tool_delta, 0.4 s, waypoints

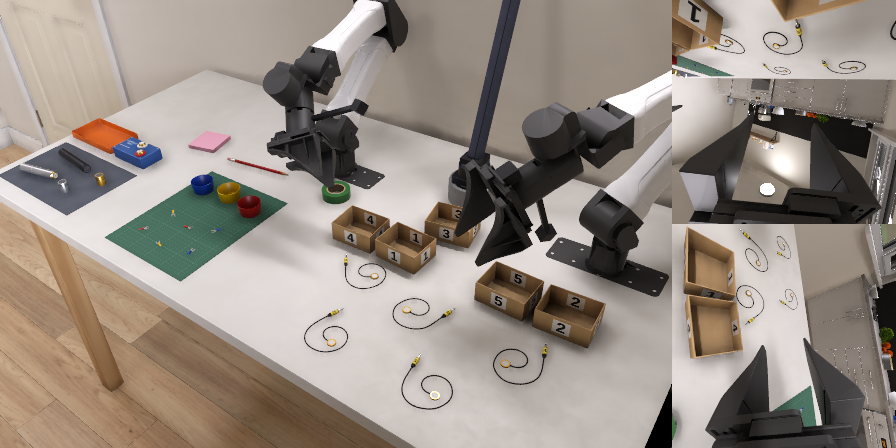R -63 630 990, 3 53 -85, -34 -79 -51, 49. L 170 634 773, -86 45 -23, 25 -1 -97, 75. Camera 773, -4 60 80, 100 7 0

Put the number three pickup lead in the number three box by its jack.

R510501527516493444486 L504536498487501493500
